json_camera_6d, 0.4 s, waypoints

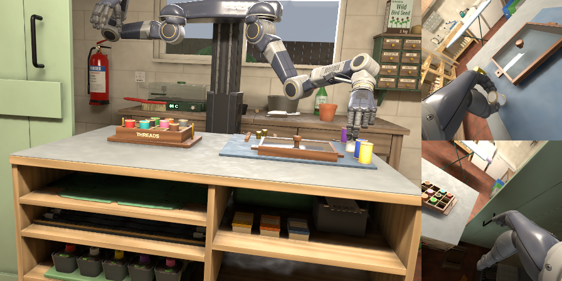R -391 -440 1355, -5 98 18, -36 15 -92, 96, tips 15 -12 123, 21 106 124, 4 106 125, -13 107 122, -28 104 102. L 428 -16 1045, -4 98 18, 37 -15 92, 25, tips 15 -26 124, 24 -66 125, 7 -67 125, -10 -40 61, -21 -40 55. Base. Camera 1115, 5 -98 -18
{"right": {"position": [-0.391, -0.440, 1.355], "rotation": [0.931, 0.110, -0.349, -0.363, 0.155, -0.919], "gripper": 0.096, "thumb": [0.015, -0.012, 0.123], "index": [0.021, 0.106, 0.124], "middle": [0.004, 0.106, 0.125], "ring": [-0.013, 0.107, 0.122], "little": [-0.028, 0.104, 0.102]}, "left": {"position": [0.428, -0.016, 1.045], "rotation": [-0.929, -0.107, 0.355, 0.368, -0.153, 0.917], "gripper": 0.025, "thumb": [0.015, -0.026, 0.124], "index": [0.024, -0.066, 0.125], "middle": [0.007, -0.067, 0.125], "ring": [-0.010, -0.040, 0.061], "little": [-0.021, -0.040, 0.055]}, "base": [0.000, 0.000, 0.000]}

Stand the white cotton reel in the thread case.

{"right": {"position": [-0.391, -0.440, 1.355], "rotation": [0.931, 0.110, -0.349, -0.363, 0.156, -0.919], "gripper": 0.096, "thumb": [0.015, -0.012, 0.123], "index": [0.021, 0.106, 0.124], "middle": [0.004, 0.106, 0.125], "ring": [-0.013, 0.107, 0.122], "little": [-0.028, 0.104, 0.102]}, "left": {"position": [0.430, -0.059, 1.037], "rotation": [-0.927, -0.108, 0.359, 0.373, -0.153, 0.915], "gripper": 0.010, "thumb": [0.016, -0.038, 0.122], "index": [0.023, -0.059, 0.124], "middle": [0.006, -0.061, 0.123], "ring": [-0.010, -0.041, 0.058], "little": [-0.021, -0.040, 0.053]}, "base": [0.000, 0.000, 0.000]}
